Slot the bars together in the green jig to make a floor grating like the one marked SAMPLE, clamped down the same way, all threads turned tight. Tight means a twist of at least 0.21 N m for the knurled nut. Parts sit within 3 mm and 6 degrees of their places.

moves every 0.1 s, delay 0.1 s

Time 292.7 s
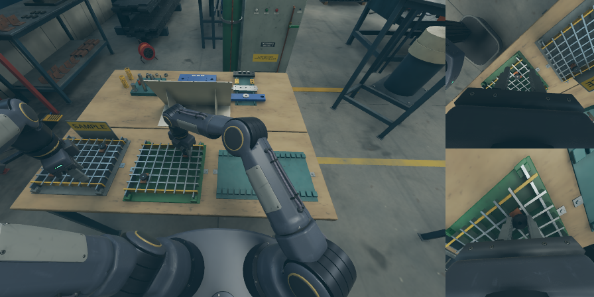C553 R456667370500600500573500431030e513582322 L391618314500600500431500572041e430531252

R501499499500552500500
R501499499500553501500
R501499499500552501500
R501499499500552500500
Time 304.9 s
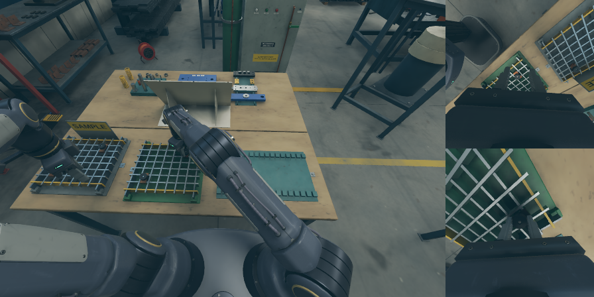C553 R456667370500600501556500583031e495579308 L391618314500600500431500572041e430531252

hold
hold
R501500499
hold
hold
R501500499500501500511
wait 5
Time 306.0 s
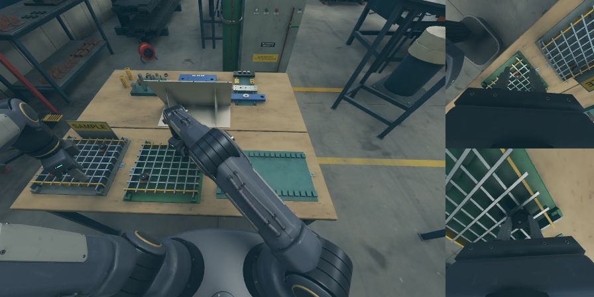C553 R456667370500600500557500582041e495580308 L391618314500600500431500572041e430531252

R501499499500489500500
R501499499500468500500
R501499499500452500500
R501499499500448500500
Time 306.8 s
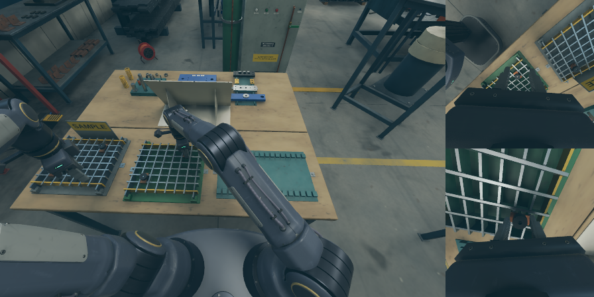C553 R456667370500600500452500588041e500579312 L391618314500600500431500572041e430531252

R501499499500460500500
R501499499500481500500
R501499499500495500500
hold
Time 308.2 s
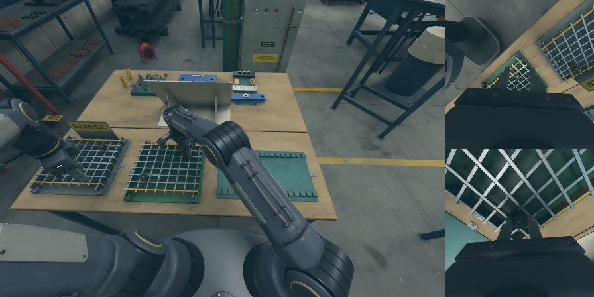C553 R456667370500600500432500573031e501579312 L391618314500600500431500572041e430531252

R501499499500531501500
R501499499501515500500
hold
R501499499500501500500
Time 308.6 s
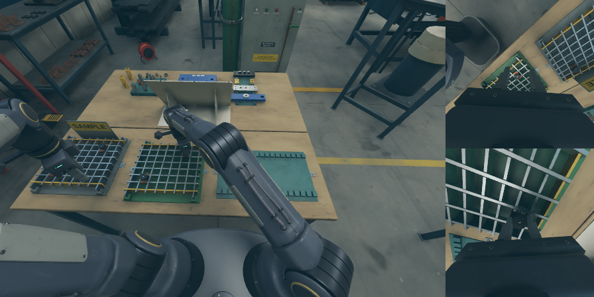C553 R456667370500600500461500592029e500579311 L391618314500600500431500572041e430531252

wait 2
R501499499500518500500
R501499499500532500500
R501499499500526500500
hold
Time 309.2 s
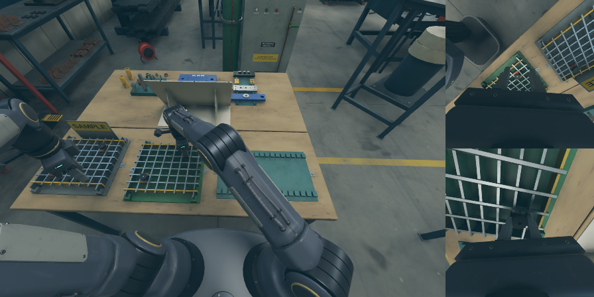C553 R456667370500600500482500598031e499579311 L391618314500600500431500572041e430531252

hold
hold
R501499499501502501510
hold
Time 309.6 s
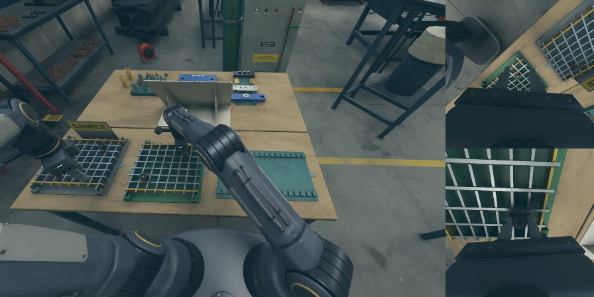C553 R456667370500600500491500600031e499579310 L391618314500600500431500572041e430531252

R501499499500501500500
hold
hold
hold
R501493499
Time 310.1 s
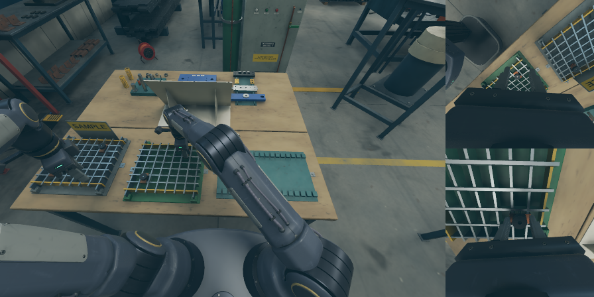C553 R456667370500600500492500600041e499579310 L391618314500600500431500572041e430531252

R501481499
R501467499
R501458499
R500452496
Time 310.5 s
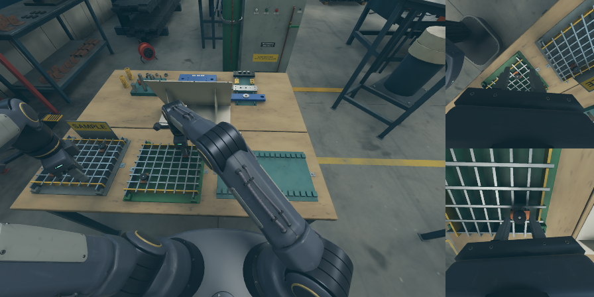C553 R456657370500600500492500600041e500574309 L391618314500600500431500572041e430531252

R500451490
R500455481e503476481
R501463473
R500470470
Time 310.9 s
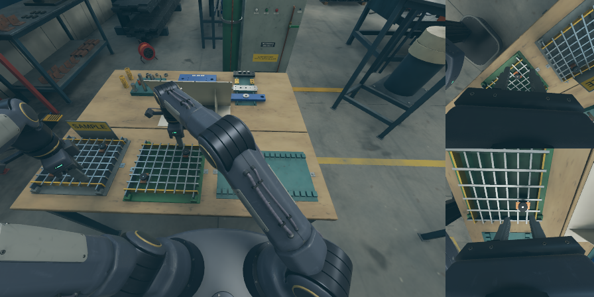C553 R455638364499600500492500600041e502562301 L391618314500600500431500572041e430531252

R500476472
R501485480
R502494491
hold
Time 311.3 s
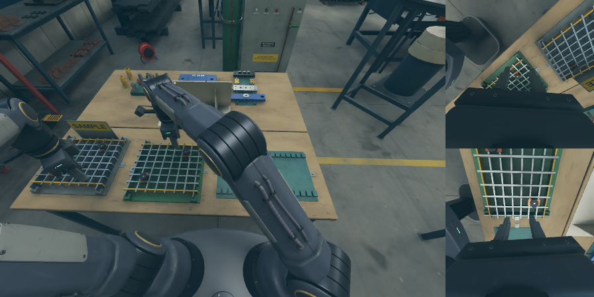C553 R455629355500600500492500600041e504555295 L391618314500600500431500572041e430531252

hold
hold
hold
hold
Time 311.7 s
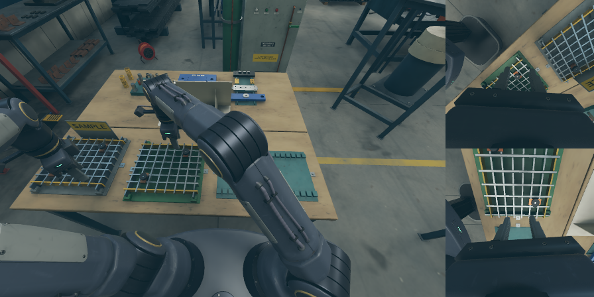C553 R455629355500600500492500600041e504556294 L391618314500600500431500572041e430531252

hold
hold
hold
hold
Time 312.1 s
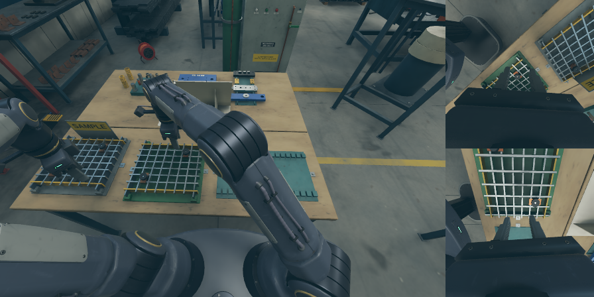C553 R455629355500600500492500600041e504556295 L391618314500600500431500572041e430531252

hold
hold
hold
hold
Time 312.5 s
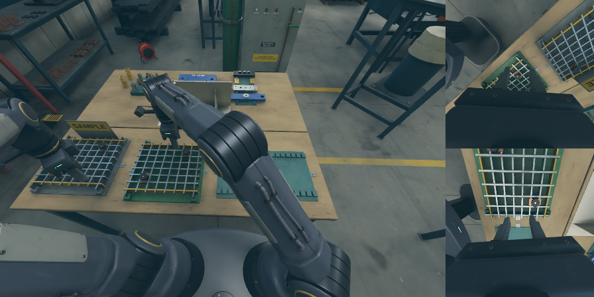C553 R455629355500600500492500600041e504556295 L391618314500600500431500572041e430531252

done
